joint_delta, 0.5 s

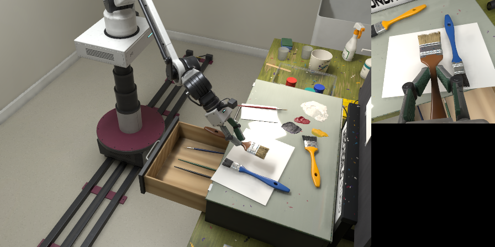R joints 42 61 120 29 54 138, 840 -591 202, 70 -11 -71, -15 -99 0, 14. Torso joints 391. Camera 953 -1432 1051, -26 68 -68, 93 36 1

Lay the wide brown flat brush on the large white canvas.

R472575469488468533486
